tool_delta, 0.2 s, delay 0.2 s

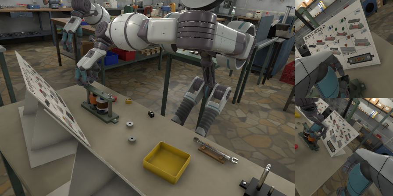R -396 310 1143, 0 100 -1, -37 -1 -93, 51, tips 21 22 153, 30 93 155, 6 94 154. L -248 401 853, 1 100 0, 51 0 86, 7, tips 24 -39 133, 28 -77 135, 9 -55 83. Base. Camera 514, 3 47 88, 100 -7 0

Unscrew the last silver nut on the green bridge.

R500501501500500500499t500500500i500500500m500500500 L500496500501501594499t500499500i500500500m500501509
